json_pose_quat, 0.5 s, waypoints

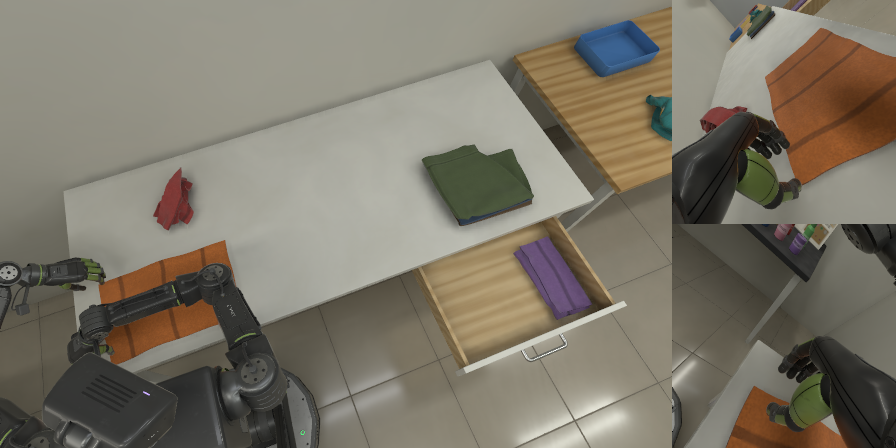R 295 237 875, -2 -3 -100, -4 100 -3, 41, tips 14 19 124, 21 75 125, 4 75 125, -12 76 122, -27 77 109. L 524 244 870, 0 -8 -100, -4 100 -8, 42, tips 15 -18 124, 21 -75 125, 4 -75 125, -13 -76 122, -28 -78 109. Base. Camera -84 -364 2066, 41 -13 -90, -33 -94 -2
{"right": {"position": [0.295, 0.237, 0.875], "rotation": [0.009, 0.020, -1.000, 0.013], "gripper": 0.041, "thumb": [0.014, 0.019, 0.124], "index": [0.021, 0.075, 0.125], "middle": [0.004, 0.075, 0.125], "ring": [-0.012, 0.076, 0.122], "little": [-0.027, 0.077, 0.109]}, "left": {"position": [0.524, 0.244, 0.870], "rotation": [0.001, -0.022, 0.999, -0.040], "gripper": 0.042, "thumb": [0.015, -0.018, 0.124], "index": [0.021, -0.075, 0.125], "middle": [0.004, -0.075, 0.125], "ring": [-0.013, -0.076, 0.122], "little": [-0.028, -0.078, 0.109]}, "base": [0.000, 0.000, 0.000]}

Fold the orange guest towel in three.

{"right": {"position": [0.303, 0.226, 0.817], "rotation": [0.012, 0.022, -1.000, 0.014], "thumb": [0.015, 0.018, 0.124], "ring": [-0.012, 0.075, 0.122], "little": [-0.027, 0.078, 0.109]}, "left": {"position": [0.521, 0.239, 0.814], "rotation": [-0.001, -0.022, 0.999, -0.035], "ring": [-0.012, -0.076, 0.122]}}
